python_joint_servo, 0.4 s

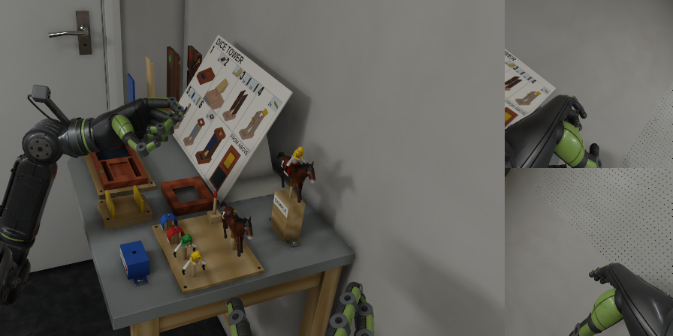R joints 52 21 -35 137 12 -56 119, 414 26 309, 23 96 14, 90 -26 34, 96, tips 15 -12 123, 21 106 124, 4 106 125, -13 107 122, -28 104 102. L joints -14 42 80 134 92 -57 66, 304 430 284, 76 -65 0, -61 -71 -36, 31, tips 16 -14 111, 16 -77 109, 6 -44 75, -10 -40 66, -22 -39 60. Torso joints 281. Camera 291 -293 655, 18 84 -51, 98 -15 10
right.servo_j([0.901, 0.360, -0.611, 2.396, 0.211, -0.972, 2.075])
right.gripper.move(0.096)
right.move_thumb(0.015, -0.012, 0.123)
right.move_index(0.021, 0.106, 0.124)
right.move_middle(0.004, 0.106, 0.125)
right.move_ring(-0.013, 0.107, 0.122)
right.move_little(-0.028, 0.104, 0.102)
left.servo_j([-0.244, 0.737, 1.400, 2.334, 1.599, -0.995, 1.157])
left.gripper.move(0.031)
left.move_thumb(0.016, -0.014, 0.111)
left.move_index(0.016, -0.077, 0.109)
left.move_middle(0.006, -0.044, 0.075)
left.move_ring(-0.010, -0.040, 0.066)
left.move_little(-0.022, -0.039, 0.060)
torso.move(0.281)

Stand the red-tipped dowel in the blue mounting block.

left.servo_j([-0.328, 0.797, 1.395, 2.130, 1.661, -1.152, 0.962])
left.gripper.move(0.013)
left.move_thumb(0.017, -0.029, 0.105)
left.move_index(0.018, -0.066, 0.106)
left.move_middle(0.006, -0.044, 0.073)
left.move_ring(-0.010, -0.040, 0.064)
left.move_little(-0.021, -0.039, 0.058)
